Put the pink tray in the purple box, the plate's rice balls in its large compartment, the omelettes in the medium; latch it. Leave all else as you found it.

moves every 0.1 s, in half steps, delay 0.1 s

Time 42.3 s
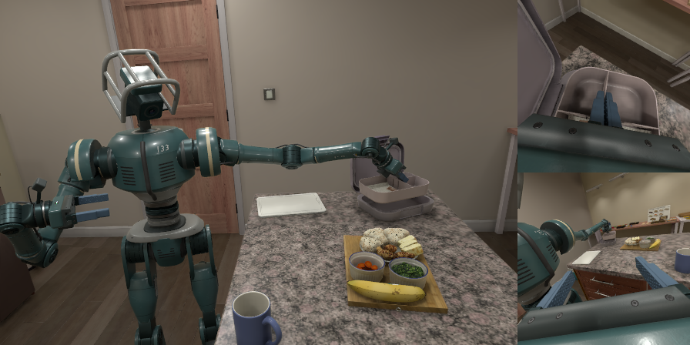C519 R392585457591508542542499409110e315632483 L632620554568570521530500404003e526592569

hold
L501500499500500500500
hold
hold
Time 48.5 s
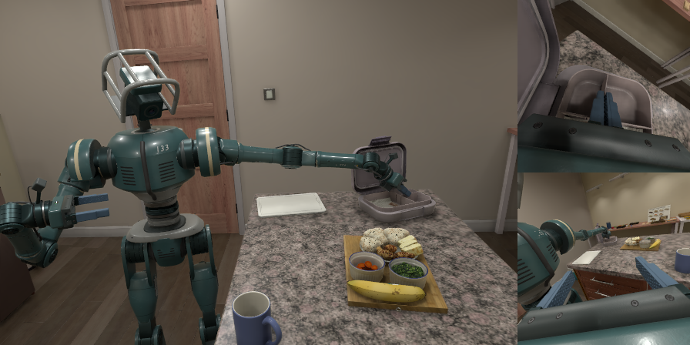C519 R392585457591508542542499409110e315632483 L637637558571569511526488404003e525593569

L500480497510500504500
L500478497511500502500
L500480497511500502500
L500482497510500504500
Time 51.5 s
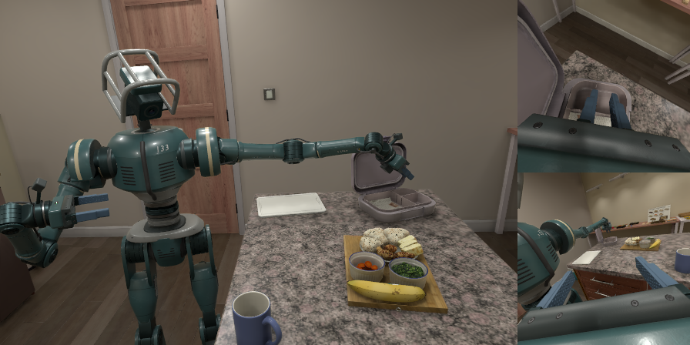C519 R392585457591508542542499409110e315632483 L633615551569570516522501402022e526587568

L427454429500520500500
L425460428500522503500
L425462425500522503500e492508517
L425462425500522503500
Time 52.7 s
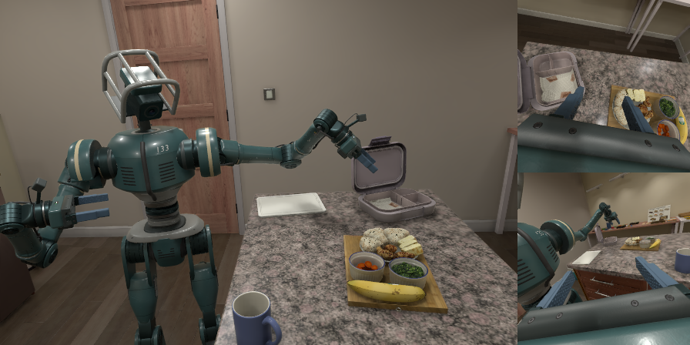C519 R392585457591508542542499409110e315632483 L582588507567572482473501404079e524593573

L413468433500524503500
L410470436500524503500e510468482
L409470440500524503500
L406470446500524503500
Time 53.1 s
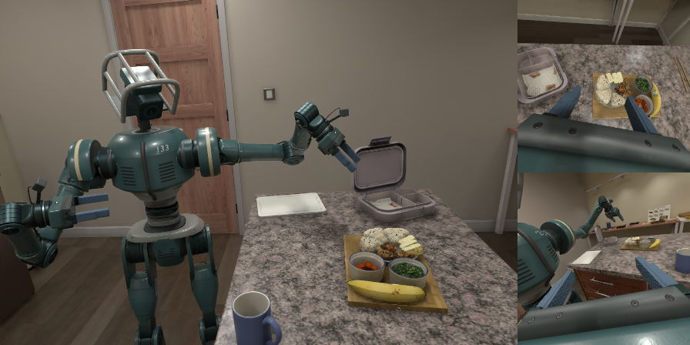C519 R392585457591508542542499409110e315632483 L563581494562572471456501410080e526587569

L404470449500524503500
L400472453500524503500
L398474457501522501500
L397476462501522501500
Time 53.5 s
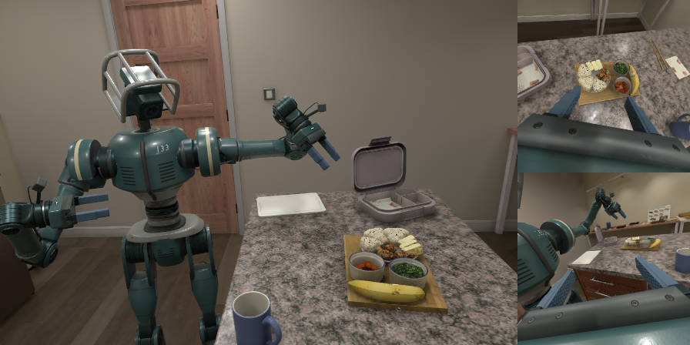C519 R392585457591508542542499409110e315632483 L545576485557573462444501417080e528582564

L397476465500524503500
L395476468500524503500
L396476469501522501500
L402478471501522501500
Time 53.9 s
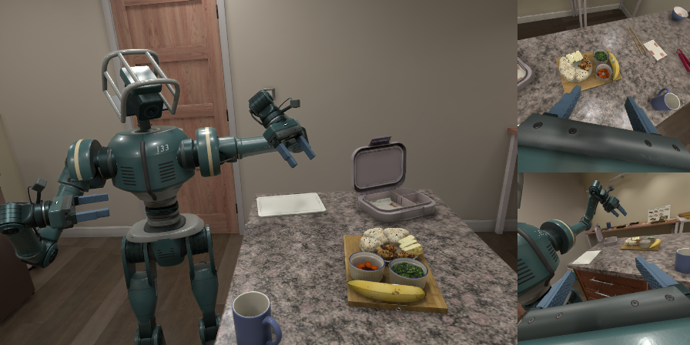C519 R392585457591508542542499409110e315632483 L521570478548574453430501429080e529570556

L415482475500520503500
L438488482500514503500e496468475
L460492488501508501500e497480476
L480496493500504500500
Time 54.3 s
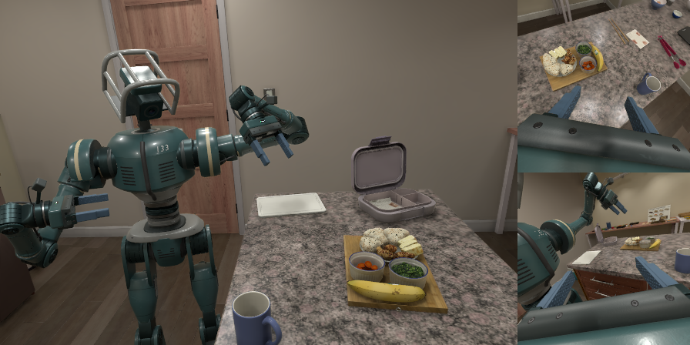C519 R392585457591508542542499409110e315632483 L508567474543575449423501436080e528563551

hold
hold
hold
hold
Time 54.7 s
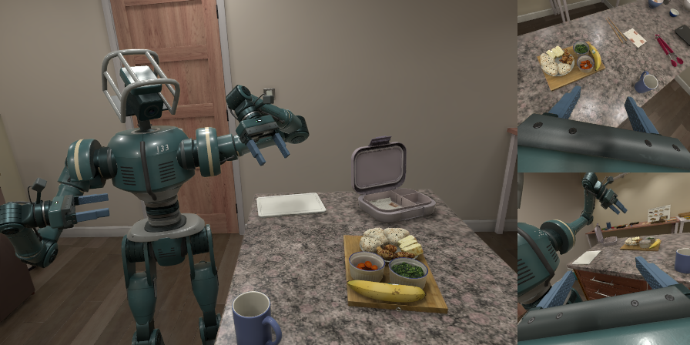C519 R392585457591508542542499409110e315632483 L506567474542574448422501437080e528562549

L500500500
B496499496
B489497491
B481495484
B473493478
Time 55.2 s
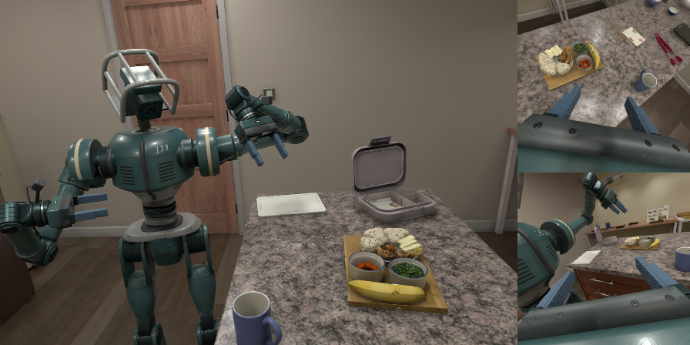C519 R390585460591508540540499409110e314632486 L504567474541575448421501438080e527562549

B465491471
B457490465
B451489460
B446487455
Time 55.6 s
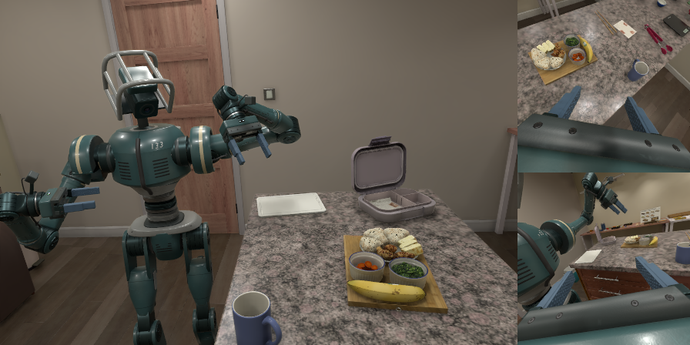C519 R373585478595508530531499405110e300632513 L488567480536575444415501447080e519562553

B441486451
B436485448
B432485445
B430485442
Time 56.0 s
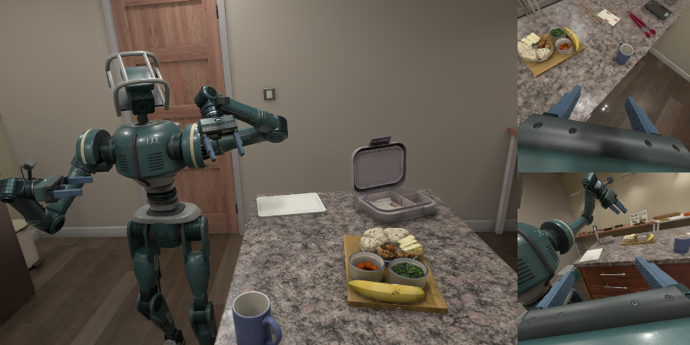C519 R353585507598508516516499401110e286632553 L467567492527575439408501460080e508562560

B429485441
B428484441
B428484441
B429484441
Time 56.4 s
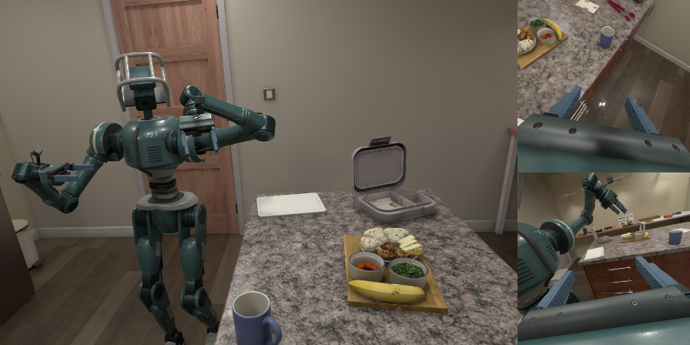C519 R337585539600508501501499400110e278632588 L448567507518575436403501474080e500562566

B431485443
B435486446
B439486449
B444487453
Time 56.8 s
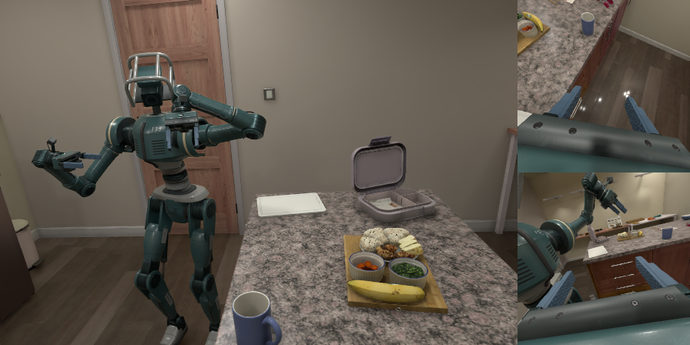C519 R325585580598508483483499402110e276632645 L428567529506574433400501492080e489562579

B449488458
B455489463
B461490468
B469492474
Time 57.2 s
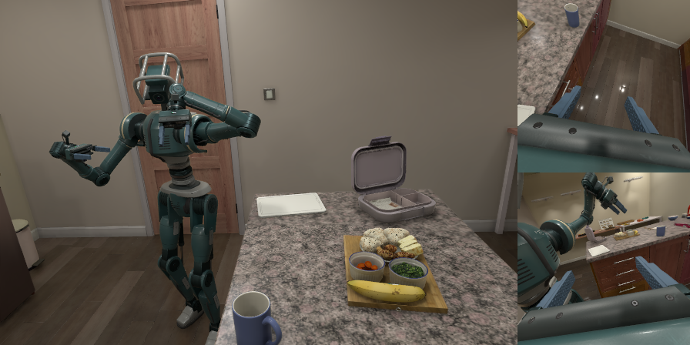C519 R321585606596508472472499404110e280632676 L418567544498574433400501504080e484562587

B477494481
B485496488
B493498494
hold
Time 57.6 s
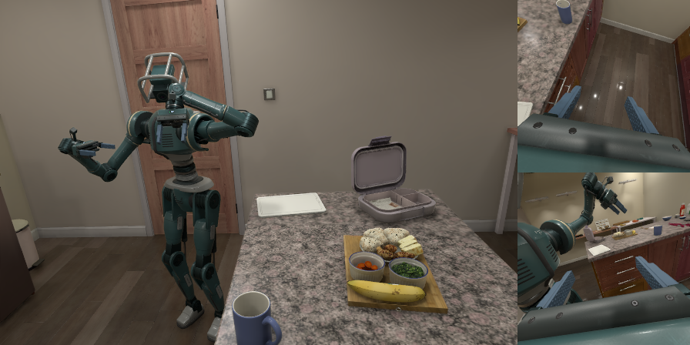C519 R321585616594508468468499405110e282632687 L414567550495574433400501508080e482562590

hold
hold
hold
hold
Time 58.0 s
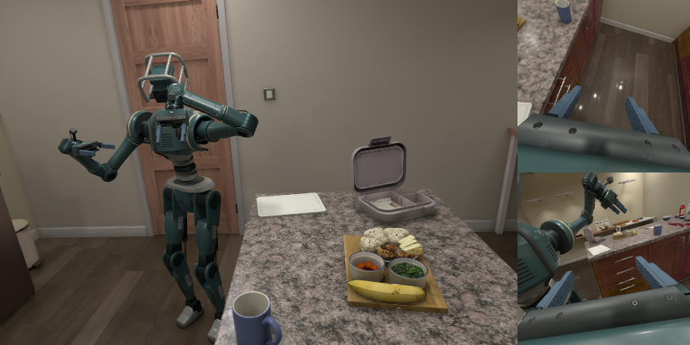C519 R320585616594508468468499405110e282632687 L414567549495574433400501508080e482562589

hold
hold
B499500499
B496500496
B489500490
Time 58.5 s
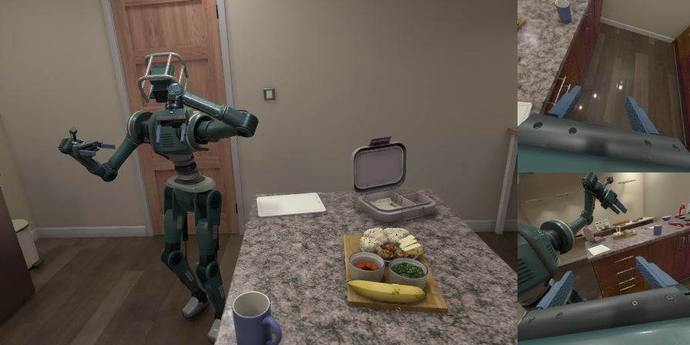C519 R320585616594508468468499405110e282632687 L414567549495574433400501508080e482562590

B482500482
B475500475
B469500470
B463501464
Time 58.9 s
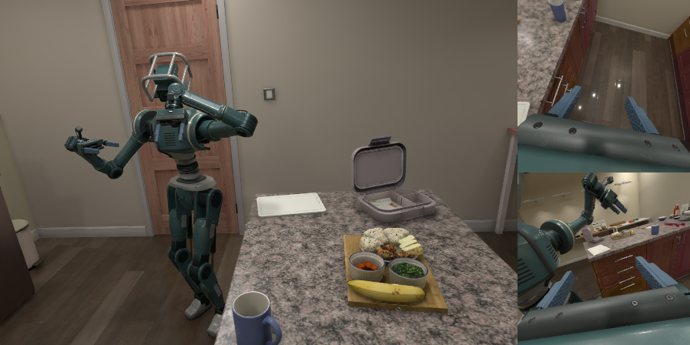C519 R321585629592508462462499408110e288632703 L410567556491575434401501515080e481562591

B457501458
B452502453
B447502448
B442502443
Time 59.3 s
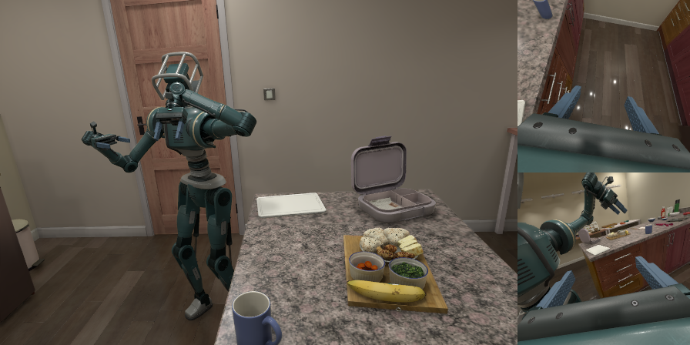C519 R327585653586508450450499414110e304632731 L405567569482574436404501528080e480562595

B438502439
B434503436
B431504433
B429504430
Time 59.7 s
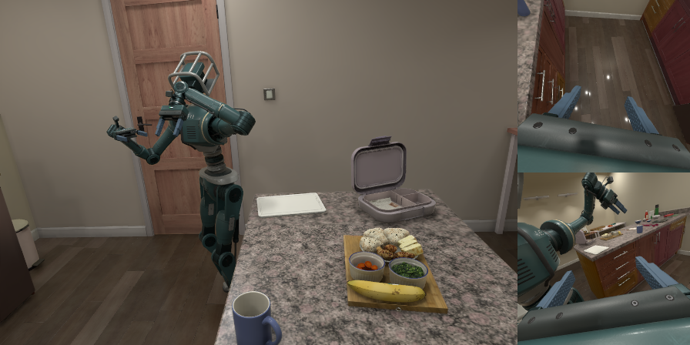C519 R339585686575508435435499424110e331632767 L401567589471574440411501545080e479562601

B427504427
B425504426
B424504425
B424504425
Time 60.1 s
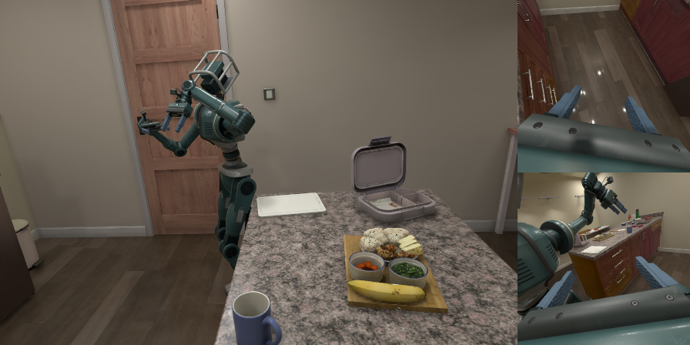C519 R360585721560508420420499440110e369632801 L400567613458574448422501563080e478562607

B424505426
B425504427
B427504428
B429504429
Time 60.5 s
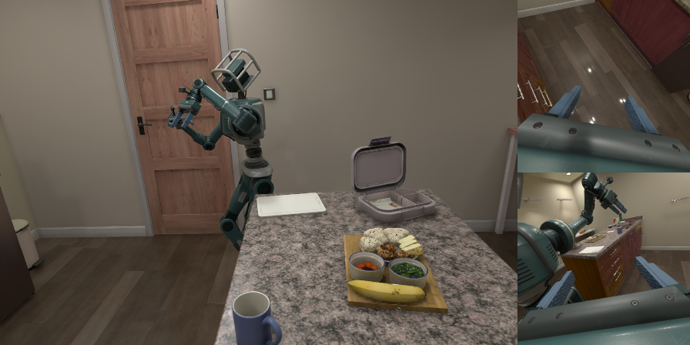C519 R389585749541508409409499459110e415632826 L404567636448574458437501578080e480562614

B431504432
B434503435
B438502439
B443502443
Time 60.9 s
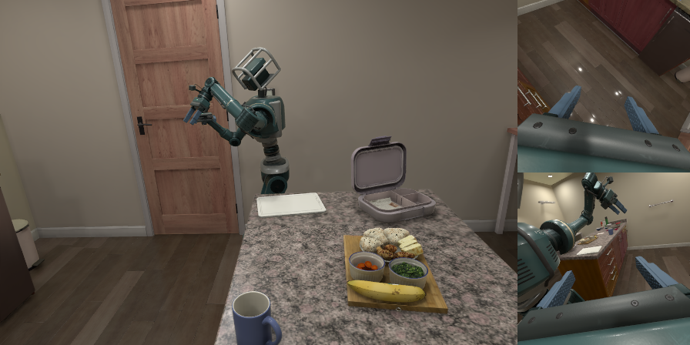C519 R419585770523508403403499477110e459632840 L412567655441574468453501588080e482562619

B447502448
B452502453
B457501459
B464501464
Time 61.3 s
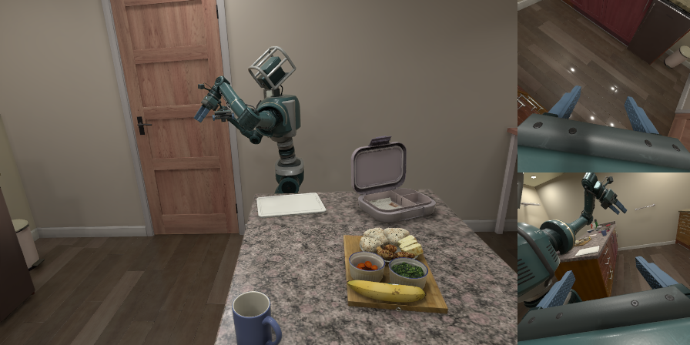C519 R440585779511508401401499489110e485632844 L420567666438574476465501594080e484562622

B470500470
B476500476
B482500483
B489500489
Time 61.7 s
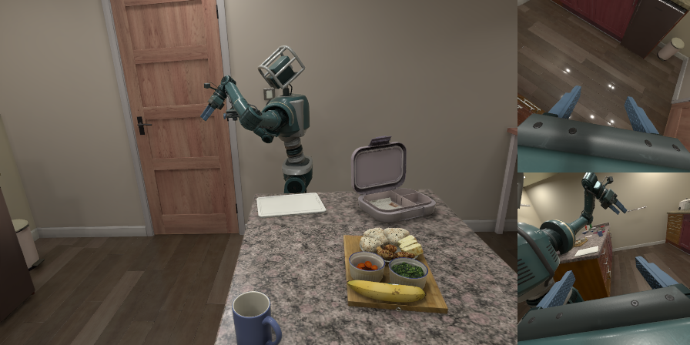C519 R456585785502508400400499498110e510632845 L426567674436574482473501596080e486562624

B495500495
B497499498
B494498499
B489497497
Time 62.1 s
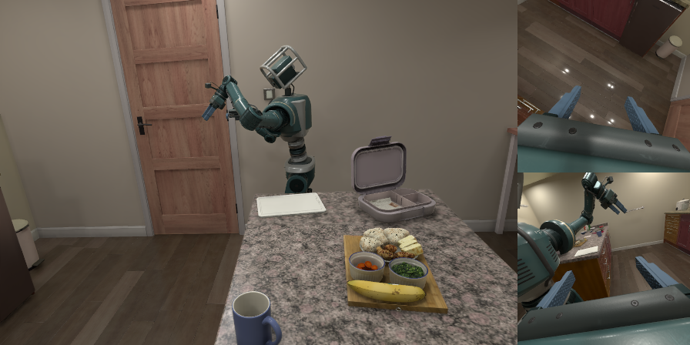C519 R458585785501508400400499499110e513632845 L426567675436575483474501597080e487562624

B484496495
B479495493
B475493492
B470492491
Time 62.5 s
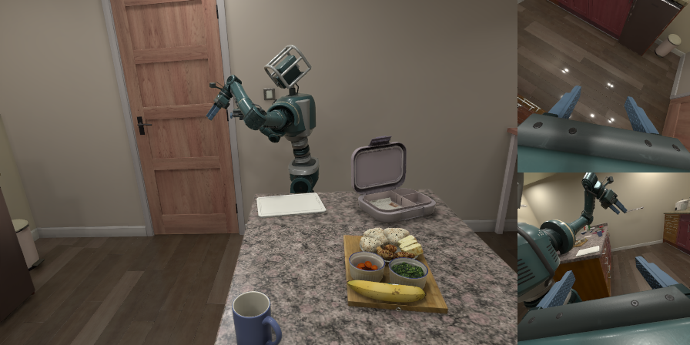C519 R467585787499508400400499501110e523632846 L433567677435575484476501597080e493562625

B466491489
B462490488
B458489487
B454488485
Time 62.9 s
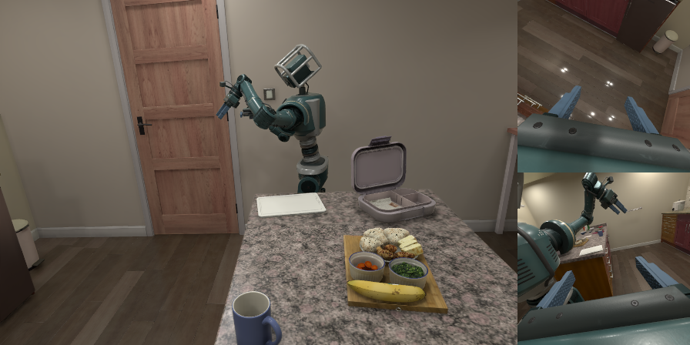C519 R482585789496508400400499504110e537632846 L445567680435574486479501598080e501562626

B451488484
B447487483
B444486482
B441485481
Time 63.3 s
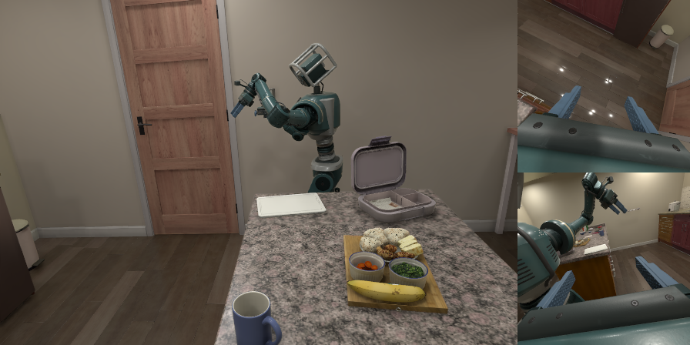C519 R509585791491508401400499509110e570632845 L467567685434575489484501599080e522562628

B438484480
B435483480
B432483479
B431483478
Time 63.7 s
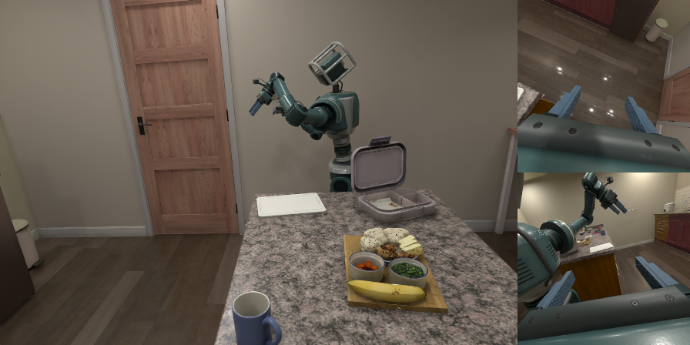C519 R540585793485508401401499515110e604632843 L491567689434574493490501600080e543562629

B429482477
B427482477
B426481476
B425481476
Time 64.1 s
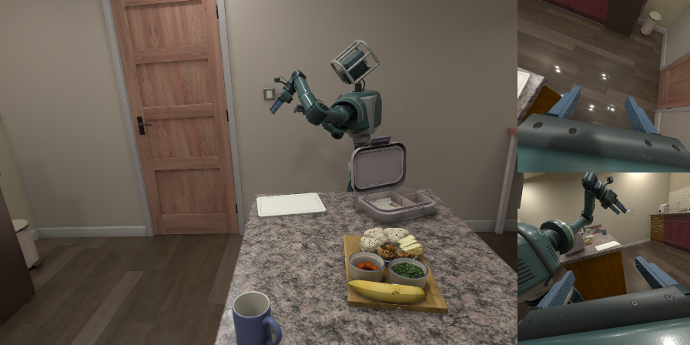C519 R570585792479508402402499521110e632632839 L515567691433574497496501600080e560562629

B424481476
B424482476
B424481476
B424481476
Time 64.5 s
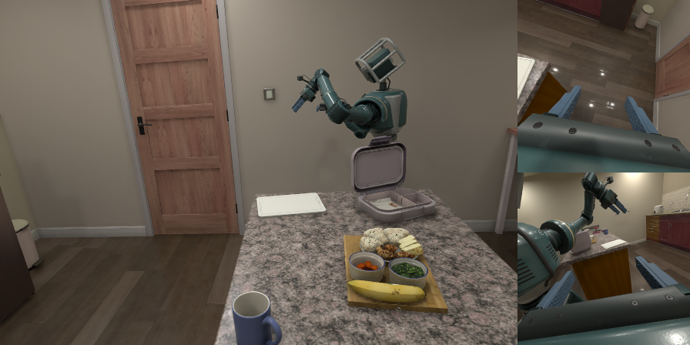C519 R610585788472508404404499528110e680632829 L548567692433574502504501600080e590562626

B424481476
B425482476
B427482477
B428482477
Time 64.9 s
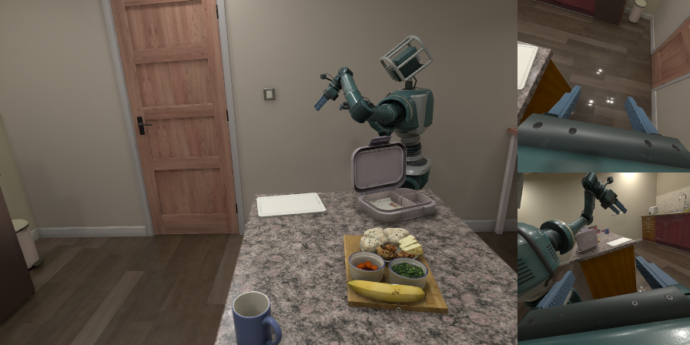C519 R642585783466508406406499534110e709632822 L573567691433574506510501599080e609562623

B430482477
B431482478
B433483479
B436484480
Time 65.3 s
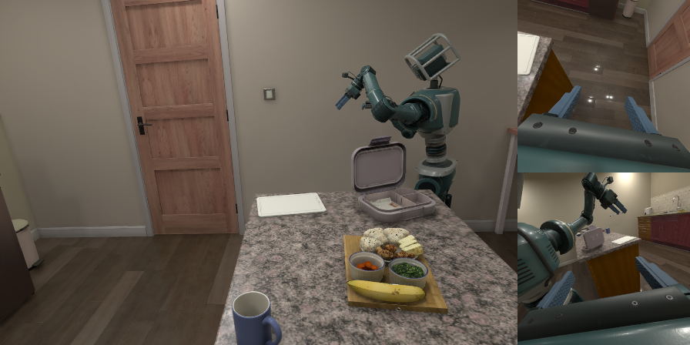C519 R678585775459508409409499541110e753632807 L603567688434574511517501599080e636562617

B439485480
B442485481
B445486482
B448487484
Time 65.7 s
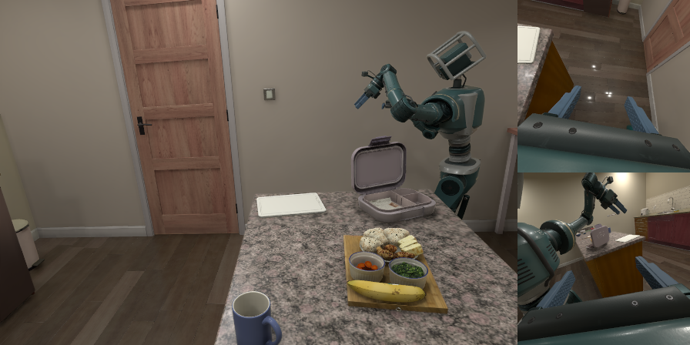C519 R705585767454508411411499546110e781632794 L625567684435574515523501597080e654562612

B451488485
B455488486
B460489487
B464490488
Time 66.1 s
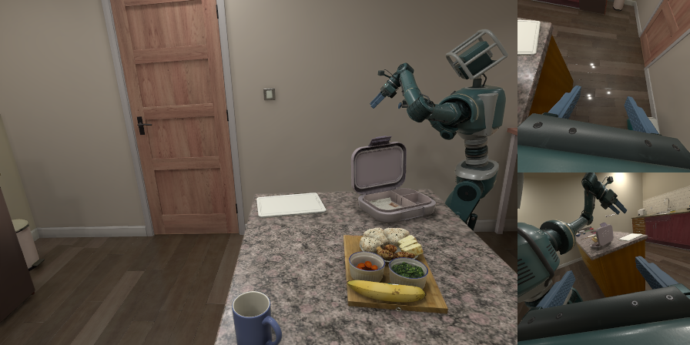C519 R725585760451508413413499550110e803632784 L642567680435574517527501596080e668562606

B468492490
B472493491
B476494493
B481495494
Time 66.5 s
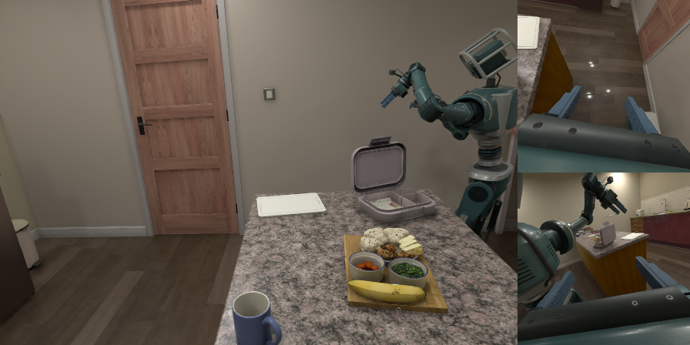C519 R738585755448508415415499552110e816632777 L653567678436574519529501596080e677562603

B486496495
B490497497
hold
B498500500
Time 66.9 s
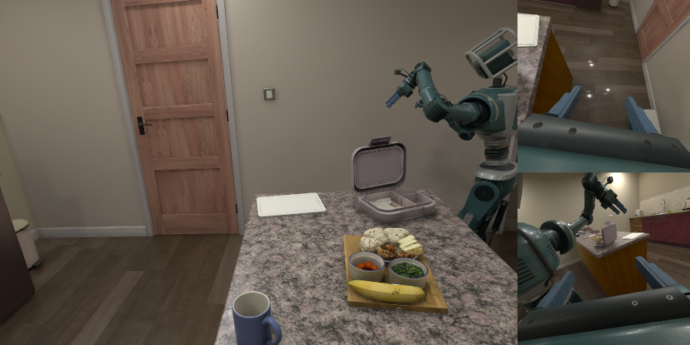C519 R743585753447508415415499553110e821632774 L657567676436574520530501595080e680562601

B498503499
B495506499
B492510499
B489513499
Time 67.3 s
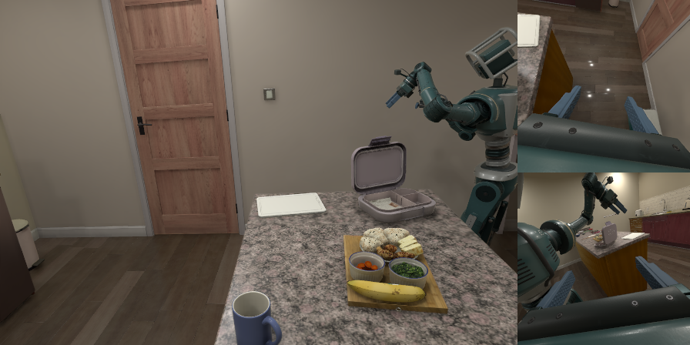C519 R742585751447508415415499553110e821632772 L656567675436574520530501595080e680562600

B487516498
B485518498
B483521498
B481524498
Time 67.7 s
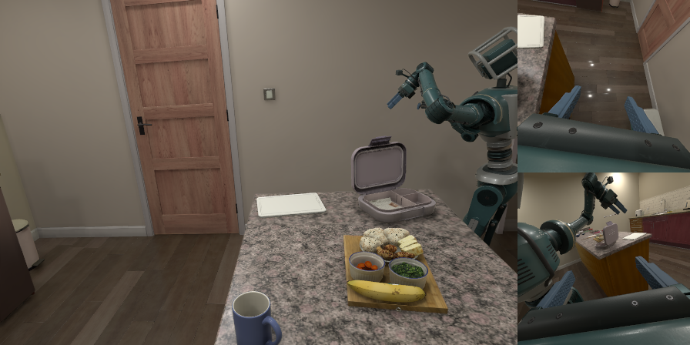C519 R741585741447508416415499553110e820632761 L655567666436574520531501595080e678562590

B478527498
B476529498
B475531497
B474533497
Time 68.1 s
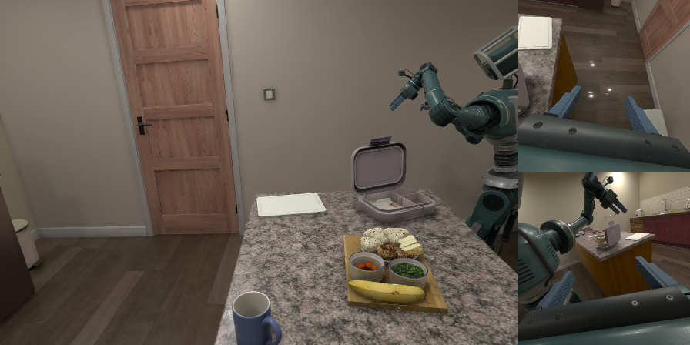C519 R740585728446508416416499554110e819632750 L653567653436574521531501595080e676562580

B472535497
B470536497
B469538496
B468539496
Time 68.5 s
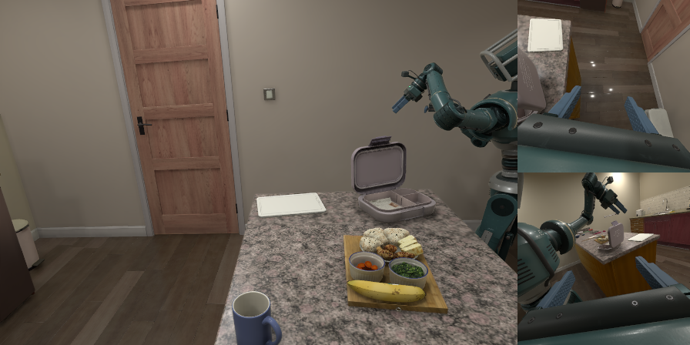C519 R737585707445508417416499555110e816632727 L649567633437574521532501595080e671562558

B468540496
B467541496
B467541496
B467541496
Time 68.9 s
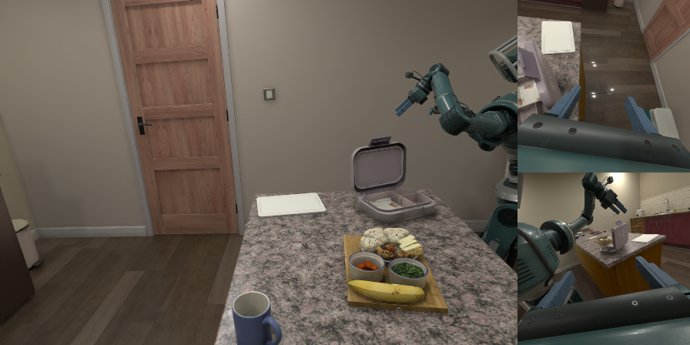C519 R734585687444508417417499556110e813632705 L645567613437574522534501594080e666562538

B467541496
B467541496
B467541497
B468540497
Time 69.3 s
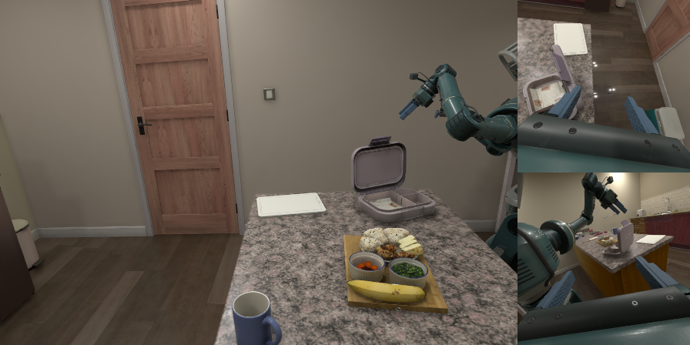C519 R731585668444508418417499556110e811632688 L642567596437574523535501594080e663562522

B468539497
B470537496
B471535496
B472534497
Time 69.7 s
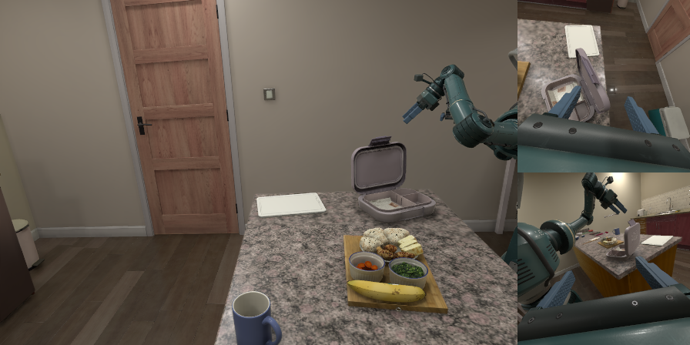C519 R727585646443508418418499557110e807632663 L637567575437574523536500593080e657562499

B474532497
B476530497
B478528497
B479526498
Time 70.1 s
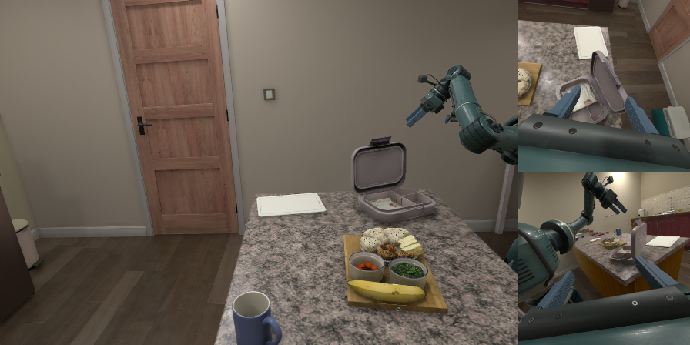C519 R725585630442508419419499558110e804632646 L634567560438574524536501593080e653562484

B481523498
B483520498
B486517499
B489514499
